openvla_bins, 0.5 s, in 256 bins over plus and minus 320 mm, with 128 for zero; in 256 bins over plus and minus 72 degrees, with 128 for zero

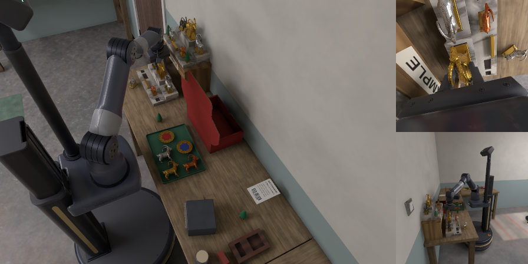R -202 -359 1553, 2 46 89, -90 39 -18, 36. Base. Camera 1147, 2 -61 -79

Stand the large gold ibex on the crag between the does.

129 129 130 122 125 130 61 128 128 128
